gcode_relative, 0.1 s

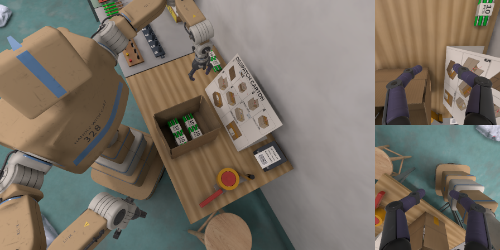R 308 -252 238, -9 0 -100, -100 0 9, 49, tips 0 -33 146, 0 32 147. L 349 442 202, 5 5 -100, 67 74 7, 63, tips 0 40 146, 0 -40 147. Base. Camera 473 -176 1133, -9 34 -94, 93 35 4

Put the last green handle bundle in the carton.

T1 G91 G1 X0.0 Y0.0 Z0.0 A0.0 B0.0 C0.0 S48.7
T2 G91 G1 X1.5 Y26.9 Z-10.0 A0.7 B-0.3 C-0.1 S62.8
